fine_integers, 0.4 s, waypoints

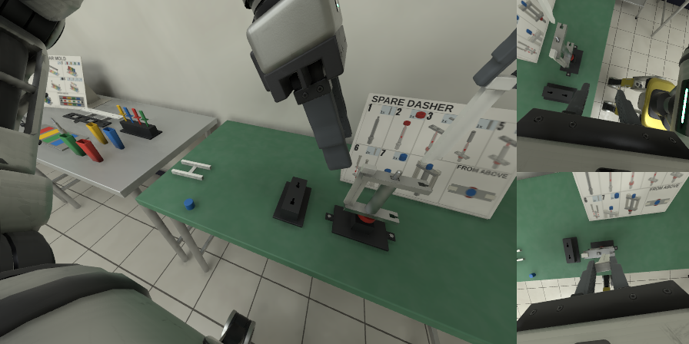R 469 -157 397, 27 5 -96, 14 -99 -1, 25. L 294 18 355, 2 -50 -86, -100 -3 0, 48. Base. Head 24 43. Camera 116 33 456, 67 29 -68, 40 -92 0
46905,-15719,39688,-30778,-2126,-4271,2533,29377,1778,35480,19611,-18947,5293,4778,0,0,0,4132,7488

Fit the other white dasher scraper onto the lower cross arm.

47072,-18033,36312,-31096,-577,-4260,1569,29399,1773,35481,19616,-18949,5289,4778,1,5,3,4104,7494
